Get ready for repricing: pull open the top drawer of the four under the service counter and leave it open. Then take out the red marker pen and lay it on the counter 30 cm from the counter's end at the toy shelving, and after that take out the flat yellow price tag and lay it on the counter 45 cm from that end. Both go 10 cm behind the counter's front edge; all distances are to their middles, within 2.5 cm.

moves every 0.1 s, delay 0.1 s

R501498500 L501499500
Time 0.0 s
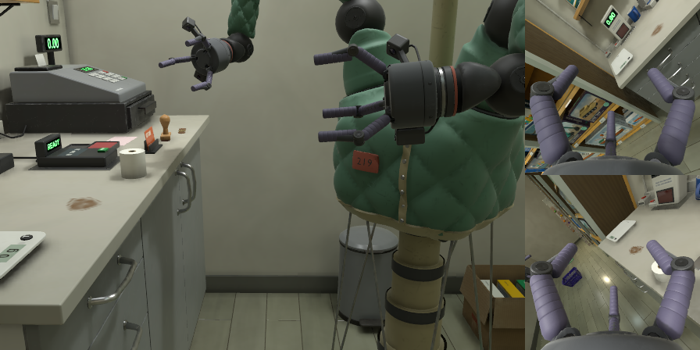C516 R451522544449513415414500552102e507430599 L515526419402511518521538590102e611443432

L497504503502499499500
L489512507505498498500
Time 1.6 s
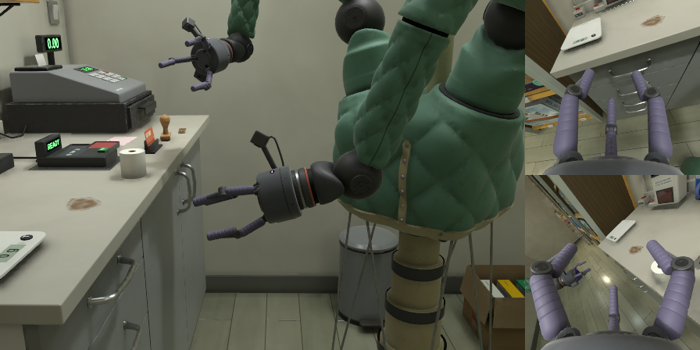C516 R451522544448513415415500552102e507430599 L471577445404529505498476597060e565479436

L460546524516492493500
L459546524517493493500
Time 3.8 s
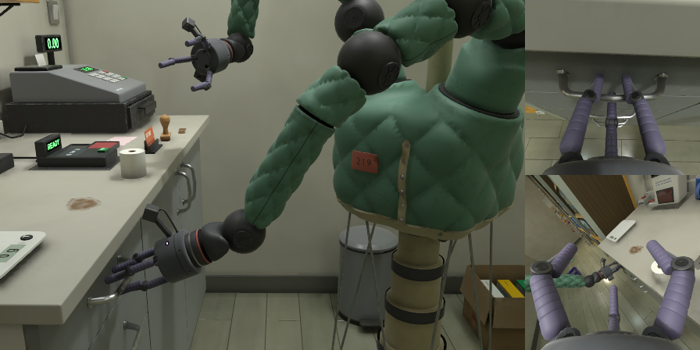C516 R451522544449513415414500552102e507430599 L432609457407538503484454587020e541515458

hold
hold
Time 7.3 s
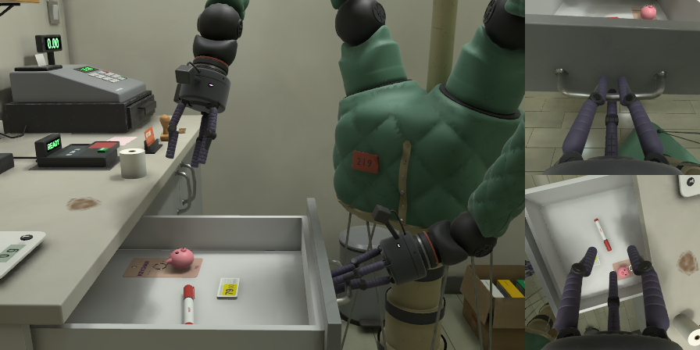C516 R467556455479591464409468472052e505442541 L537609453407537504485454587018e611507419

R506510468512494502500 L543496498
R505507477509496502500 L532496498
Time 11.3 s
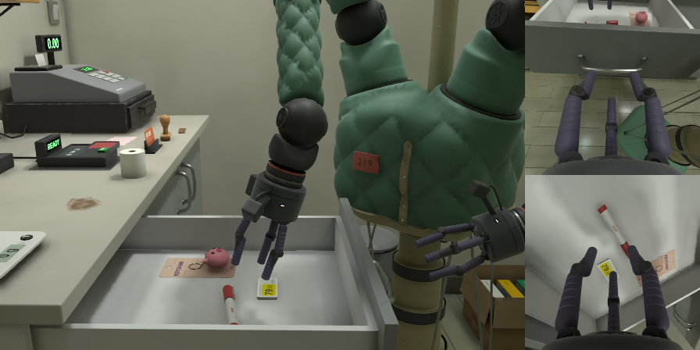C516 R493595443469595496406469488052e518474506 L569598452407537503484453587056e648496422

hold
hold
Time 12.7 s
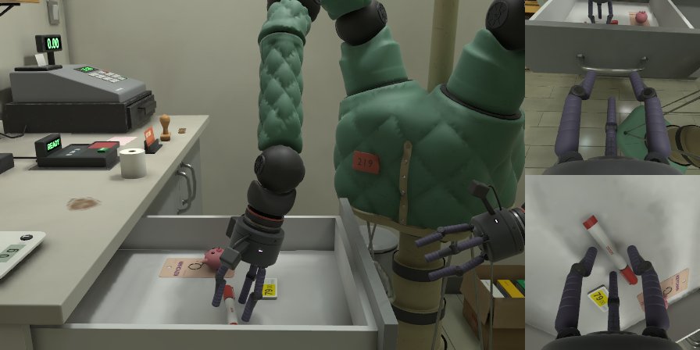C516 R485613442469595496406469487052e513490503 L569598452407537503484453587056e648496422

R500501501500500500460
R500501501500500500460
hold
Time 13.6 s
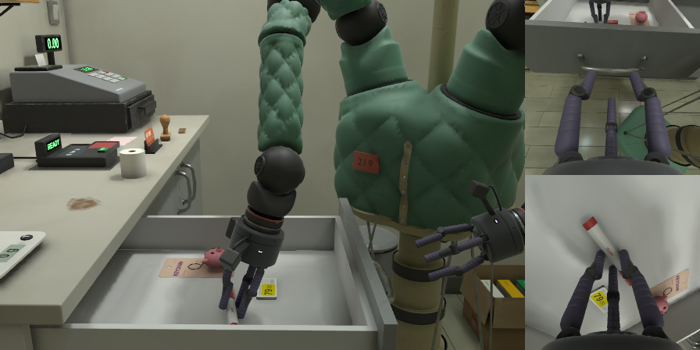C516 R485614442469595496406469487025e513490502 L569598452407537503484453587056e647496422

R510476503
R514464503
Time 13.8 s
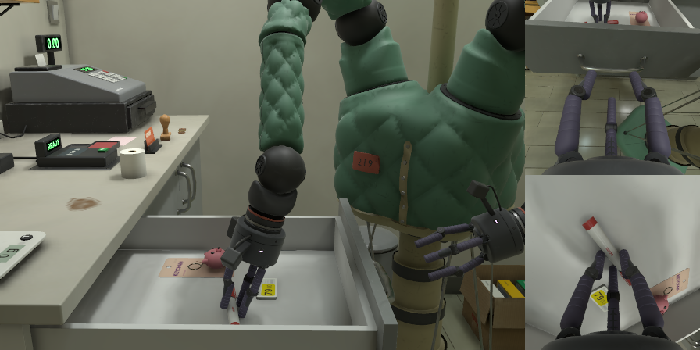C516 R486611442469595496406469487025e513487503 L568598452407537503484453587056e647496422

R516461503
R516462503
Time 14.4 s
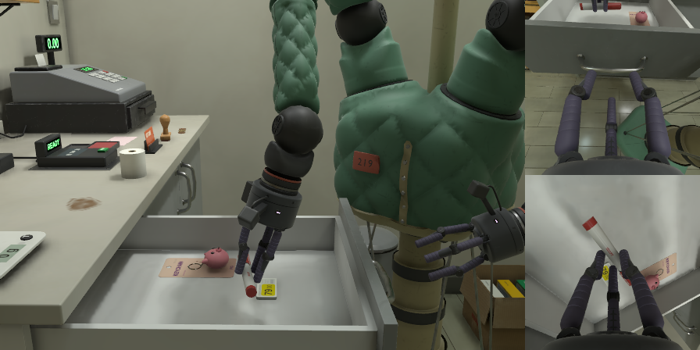C516 R492596443469595496406469487025e517474506 L569598452407537503484453587056e647496422

hold
R501498501
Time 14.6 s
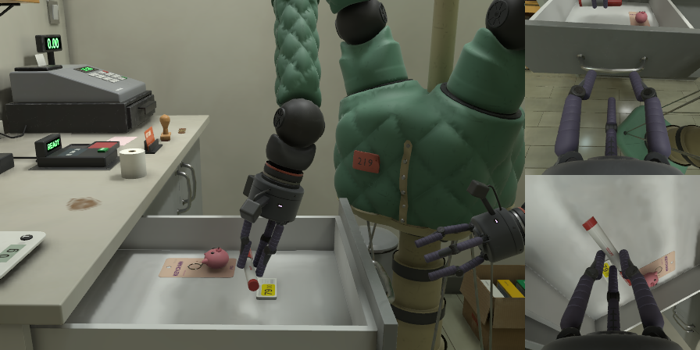C516 R493595443470595496406469487025e517474506 L569598452407537503484453587056e647496422

hold
hold
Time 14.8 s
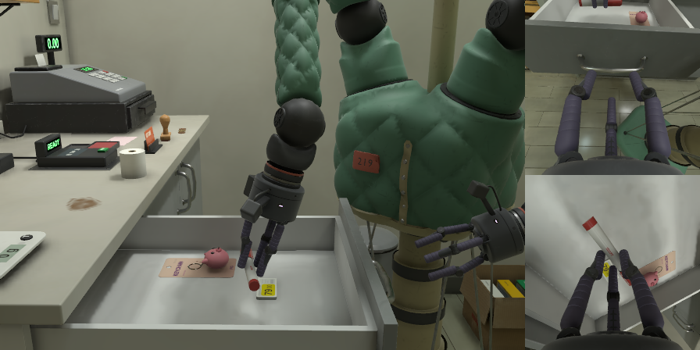C516 R493595443470595496406469487025e517474506 L569598452407537503484453587056e647496422

hold
R489492504
R476484508
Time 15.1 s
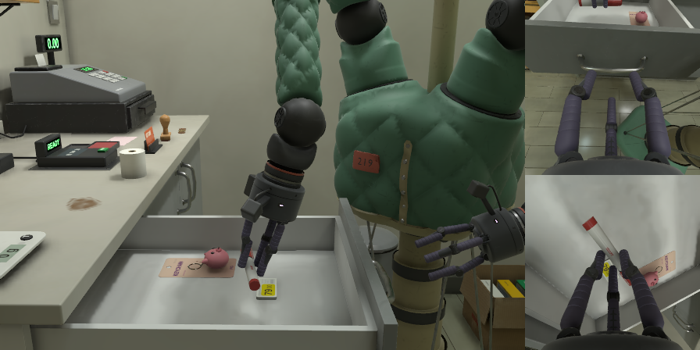C516 R493595443470595496406469487025e517473507 L569598452407537503484453587056e647496422

R460474512
R450469516
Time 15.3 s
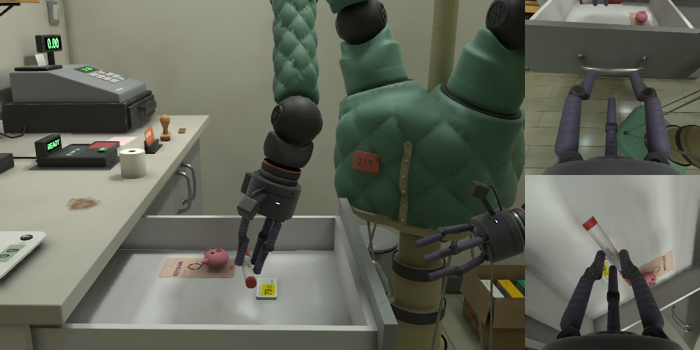C516 R489592444470595495406469487025e514471509 L569598452407537503484453587056e647496422

R444465517
R442463518
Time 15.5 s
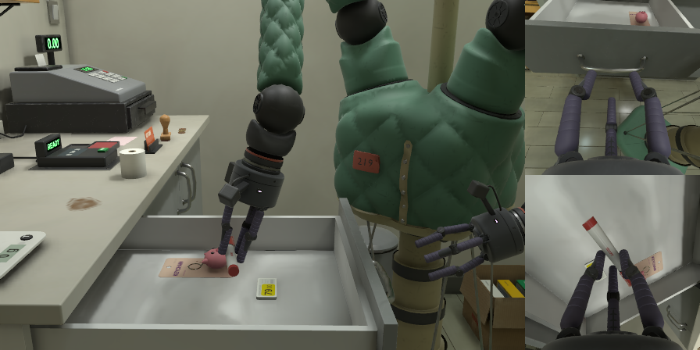C516 R480587447470595495406469487025e510467513 L568598452407537503484453587056e647496422

R441463518
R440463518
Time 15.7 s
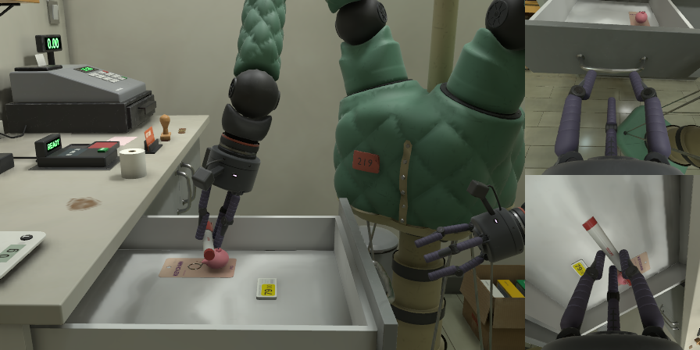C516 R470581450470595495406469487025e506464516 L568598452407537503484453587056e648496422

R438466519
R437470519
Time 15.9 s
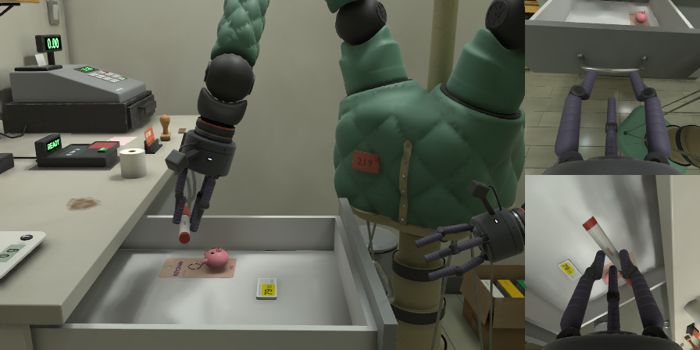C516 R461576453470595495406470487025e502461520 L569598452407537503484453587056e648496422

R435478519
R433485520
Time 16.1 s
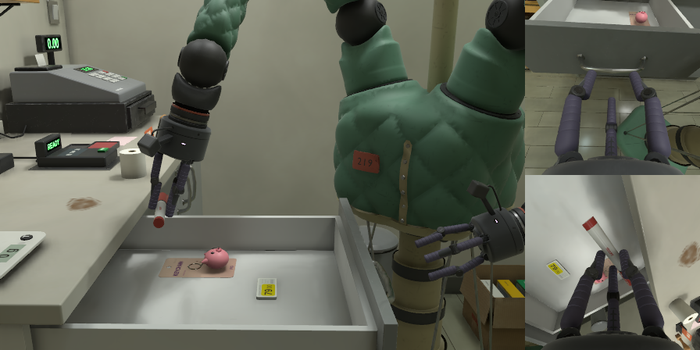C516 R450571456470595495406470487025e498460522 L569598452407537503484453587056e648496422

R432493520e475518509
R432498520e474522507
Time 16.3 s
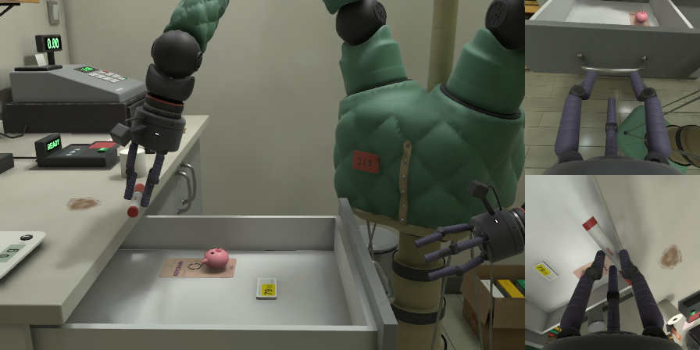C516 R439569459470595496406470487025e493462524 L569598452407537503484453587056e648496422

R437503519
R444506517
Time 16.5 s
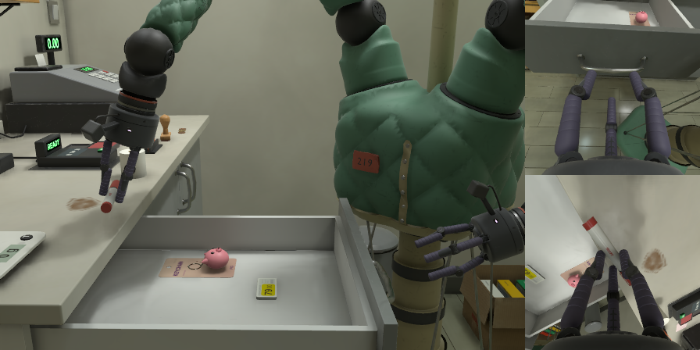C516 R428569462470595496406470487025e489466525 L568598452407537503484453587056e648496422

R458513514
R471518509
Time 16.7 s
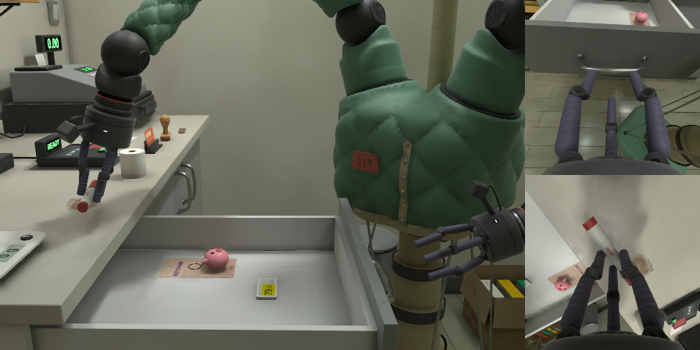C516 R418570465470595496406470487025e485470526 L568598452407537503484453587056e648496422

R484522506
R492520503
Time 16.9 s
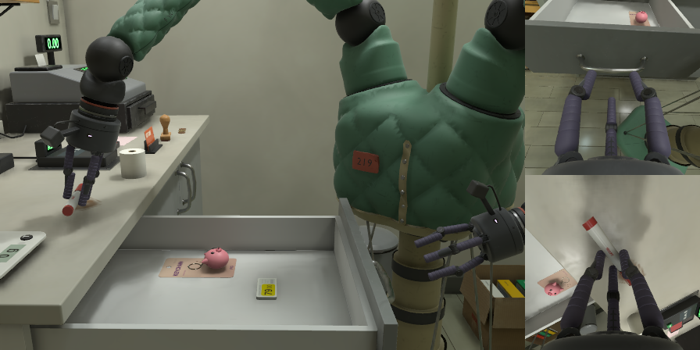C516 R414574466470595496406470487025e483473525 L568598452407537503484453587056e648496422

R497513502
R500506501
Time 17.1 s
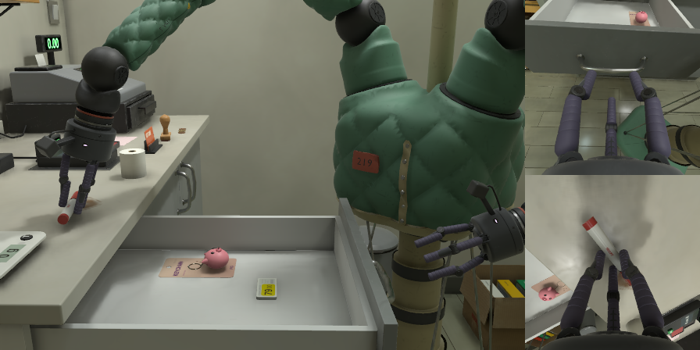C516 R412578467470595496406470487025e483476525 L568598452407537503484453587056e648496422

hold
hold
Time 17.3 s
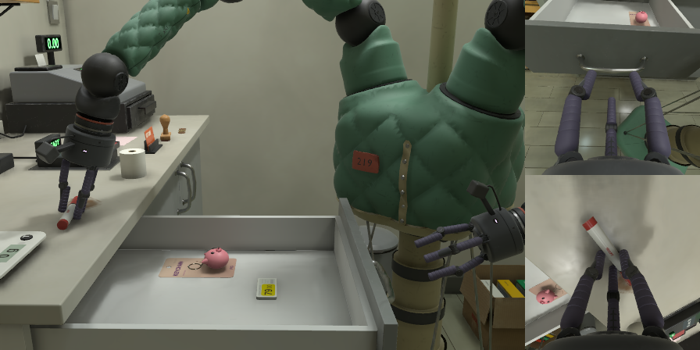C516 R412579467470595496406469487025e483476525 L568598452407537503484453587056e648496422

hold
hold
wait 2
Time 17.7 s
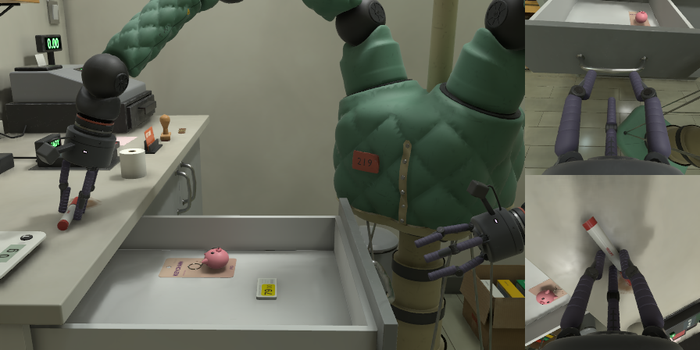C516 R412579467470595496406469487025e483476525 L568598452407537503484453587056e648496422

R501499501
hold
hold
R501499501500500500517
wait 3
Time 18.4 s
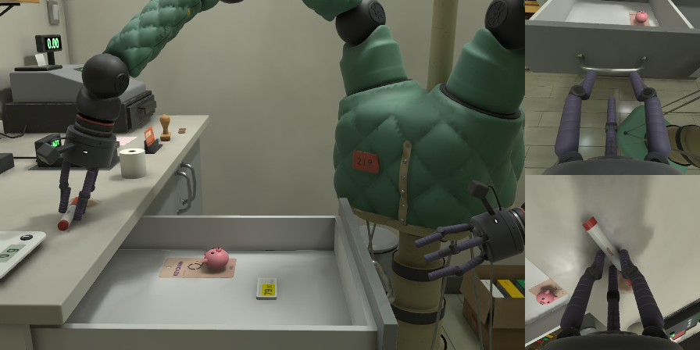C516 R412579467470595496406469487026e483476525 L568598452407537503484453587056e648496422

hold
R501499501
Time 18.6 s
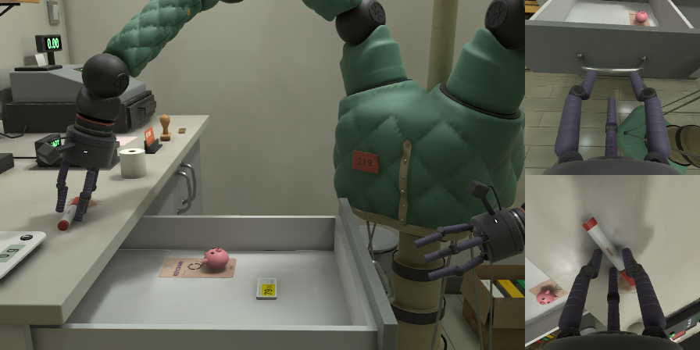C516 R412578466469595496406469487042e483476525 L568598452407537503484453587056e648496422

hold
hold
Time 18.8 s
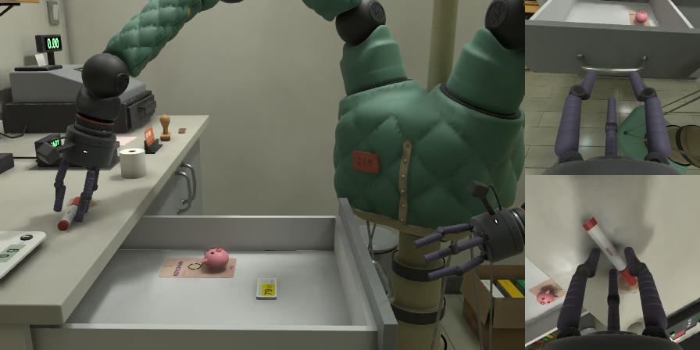C516 R412578466470595496406469487042e483476525 L568598452407537503484453587056e648496422

R503493502
R507481502
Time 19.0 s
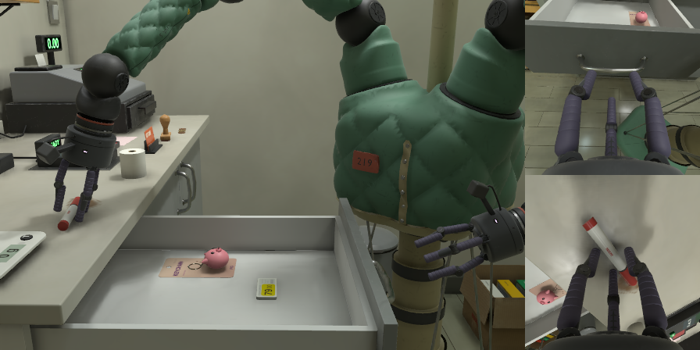C516 R413578467470595496406469487042e483476525 L568598452407537503484453587056e648496422

R519469502500501499532
R534462502500502498500
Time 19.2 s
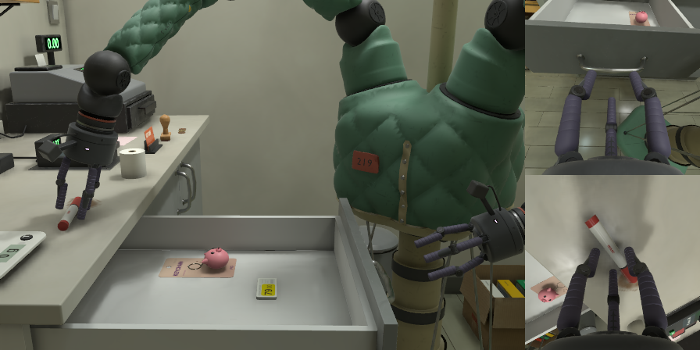C516 R416573467470595496406470487043e484472526 L568598452407537503484453587056e648496422

R552469502500503496500
R564481501500503494500
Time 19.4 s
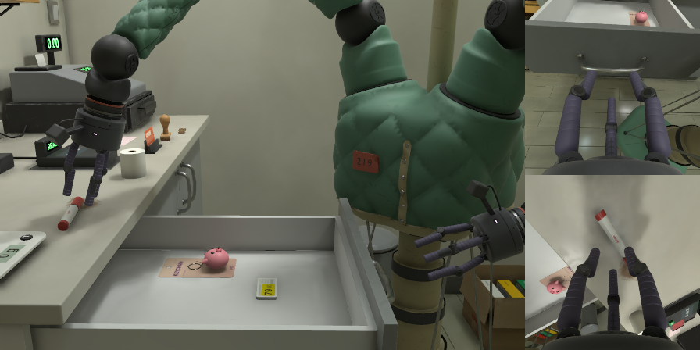C516 R422569467471596496405471488043e487465527 L568598452407537503484453587056e648496422

R571493500500504493500
R573501499501504493500
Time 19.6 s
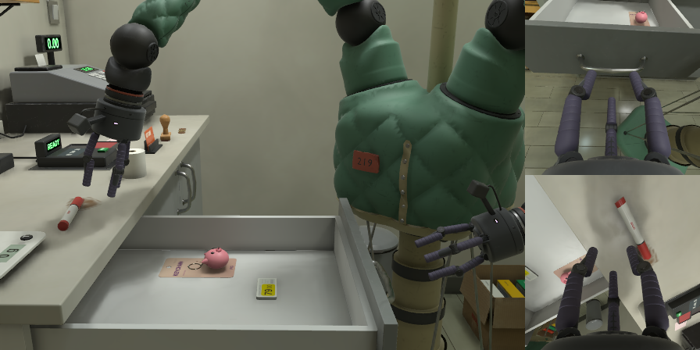C516 R433567466474597496404474490066e491459528 L569598452407537503485453587056e648496422

R574507499501504492500e523488498
R573512500501504492500
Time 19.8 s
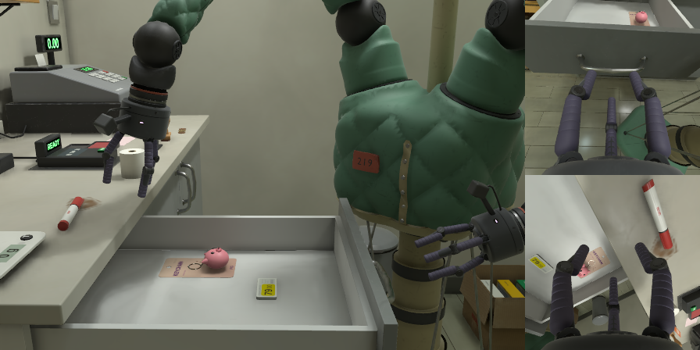C516 R445568466478597498403478492074e495456528 L568598452407537503485453587056e648496422

R572518500500504492500
R570523500500504492500
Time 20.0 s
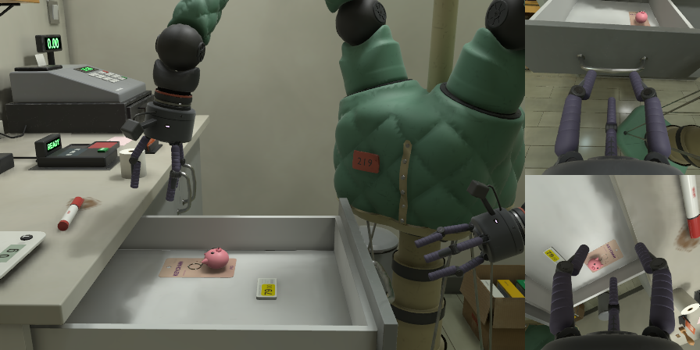C516 R457570465482598498402482495074e499455528 L569598452407537503485453587056e648496422

R567528499500504492500
R565532500501504492500
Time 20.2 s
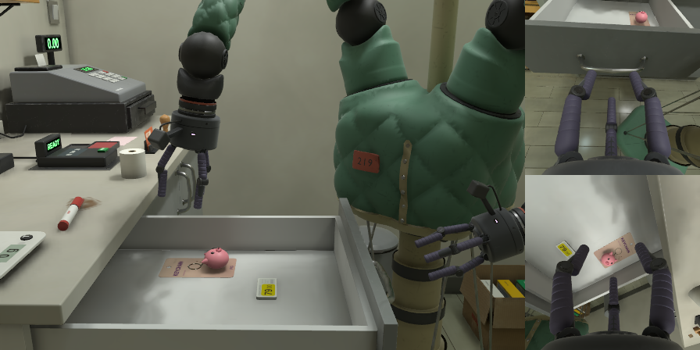C516 R469575465486599499401486497074e501456526 L569598452407537503484453587056e648496422

R564535499500504492500
R564536500500504493500
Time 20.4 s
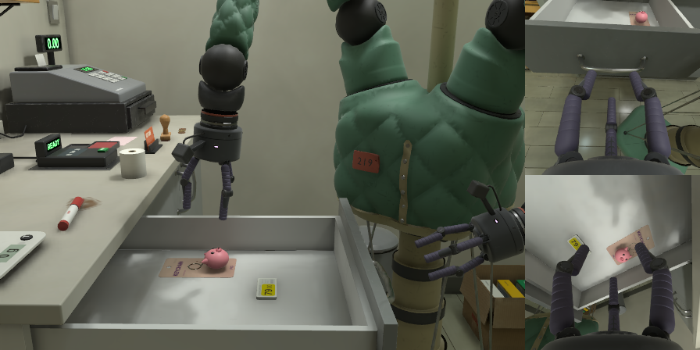C516 R479581464491600499400491499074e504458524 L569598452407537503484453587056e648496422

R560534500500504493500
R554530500500504494500
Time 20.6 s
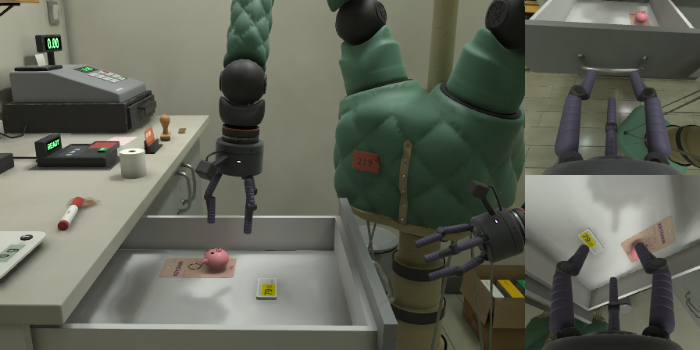C516 R490587464494600500400494502074e506460521 L569598452407537503484453587056e648496422

R544525500500503495500
R534519500500502496500
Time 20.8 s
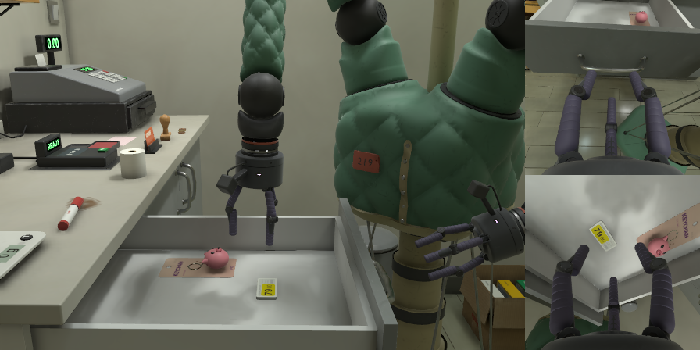C516 R498592463497600500400497504074e508463518 L569598452407537503484453587056e648496422

R522512501500501497500
R512506501
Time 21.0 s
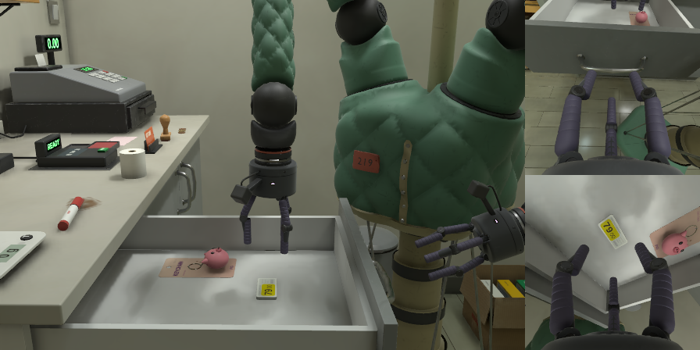C516 R502595463499600500400499505074e509464516 L569598452407537503484453587056e647496422

hold
hold
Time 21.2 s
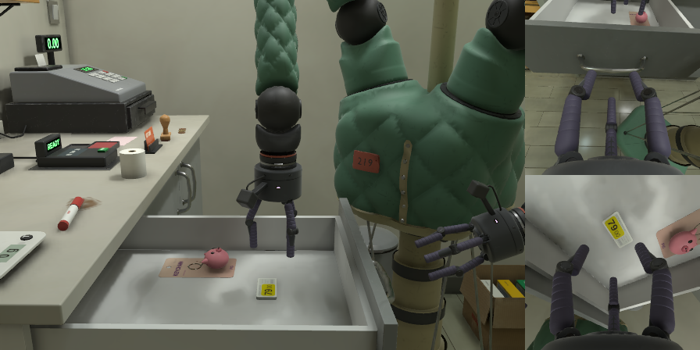C516 R504595463500600500400500505074e509465516 L569598452407537503484453587056e647496422

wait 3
R500498502
R499498502
hold
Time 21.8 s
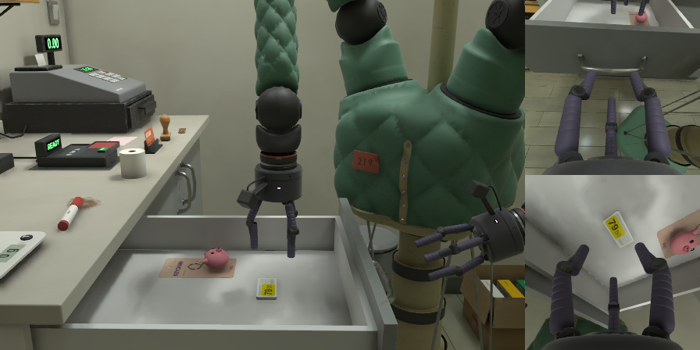C516 R504595463500600500400500505074e509464516 L569598452407537503484453587056e647496422

hold
hold
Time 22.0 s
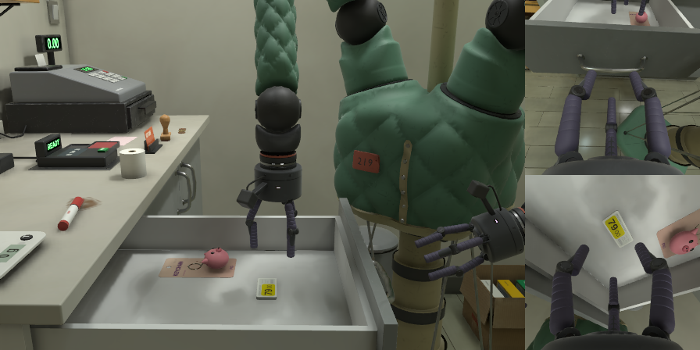C516 R503595463500600500400500505074e509464516 L569598452407537503484453587056e647496422

hold
R498510499
R495521498
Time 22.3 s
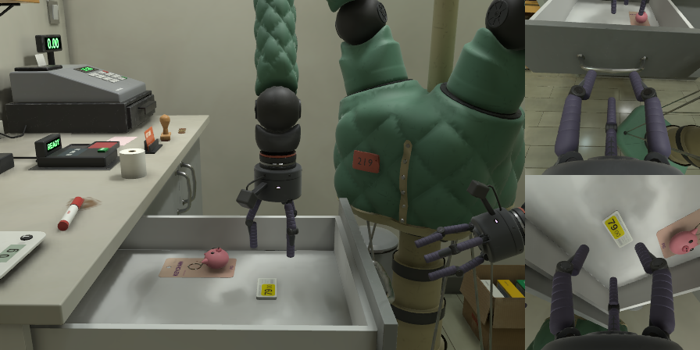C516 R503596463500600500400500505074e509465516 L569598452407537503484453587056e647496422

R493532497e495531491
R492535497499499500500
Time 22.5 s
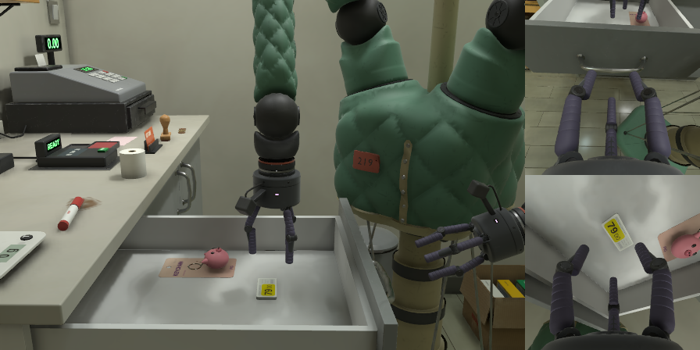C516 R502601463500600500400500505074e508469514 L569598452407537503484453587056e647496422

R493533498
R496529499
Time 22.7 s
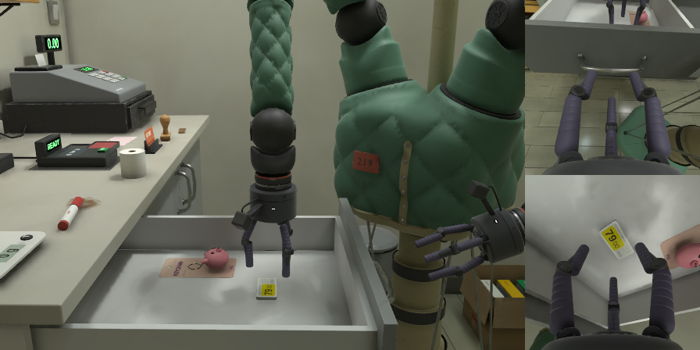C516 R501607462500600500400500504074e507475513 L568598452407537503484453587056e647496422

R497523499
R499519500
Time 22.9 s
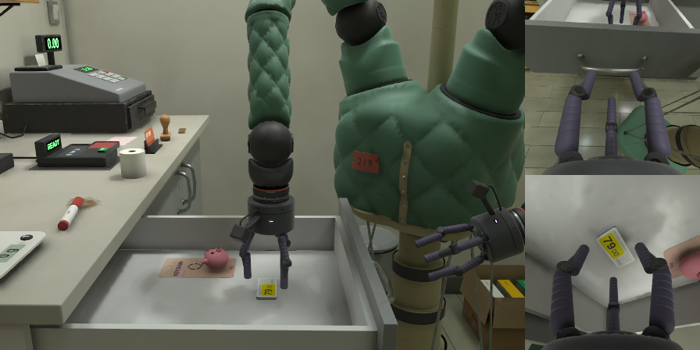C516 R500612462500600500400500504074e506479512 L568598452407537503484453587056e647496422

R500512501
R500506501
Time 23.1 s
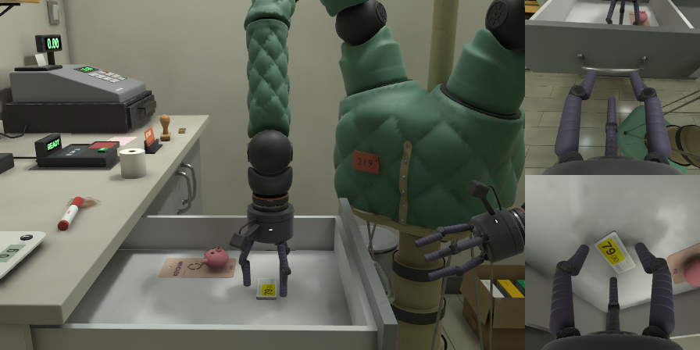C516 R500615462500600500400500504074e506481511 L569598452407537503484453587056e648496422

hold
R500499501
